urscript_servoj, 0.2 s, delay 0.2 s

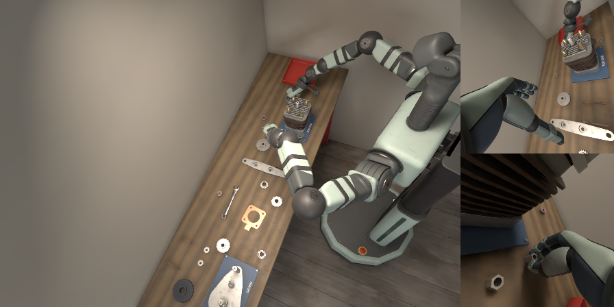R joints 97 18 31 69 -1 -13 -67, 606 -118 18, -1 0 -100, 65 76 0, 5, tips 12 32 104, 18 52 105, 4 47 105, -11 44 102. L joints 157 55 32 124 40 -9 -55, 459 226 279, 0 -1 -100, -86 51 -1, 81, tips 13 10 103, 18 -89 104, 3 -89 105, -11 -90 102. Torso joints 776. Base. Camera 51 688 1393, 41 -24 -88, -76 -63 -18
servoj([1.6958, 0.3156, 0.5376, 1.2090, -0.0234, -0.2325, -1.1736]) # right
rq_move(239) # right
set_thumb([0.012, 0.032, 0.104]) # right
set_index([0.018, 0.052, 0.105]) # right
set_middle([0.004, 0.047, 0.105]) # right
set_ring([-0.011, 0.044, 0.102]) # right
servoj([2.7398, 0.9662, 0.5662, 2.1640, 0.7025, -0.1657, -0.9550]) # left
rq_move(0) # left
set_thumb([0.013, 0.010, 0.103]) # left
set_index([0.018, -0.089, 0.104]) # left
set_middle([0.003, -0.089, 0.105]) # left
set_ring([-0.011, -0.090, 0.102]) # left
set_torso([0.776])
set_base([0.000, 0.000, 0.0000])

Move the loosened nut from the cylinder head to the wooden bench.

rq_move(231) # right
set_thumb([0.012, 0.030, 0.104]) # right
set_index([0.018, 0.053, 0.105]) # right
set_ring([-0.011, 0.045, 0.102]) # right
set_base([0.000, 0.000, -0.0001])
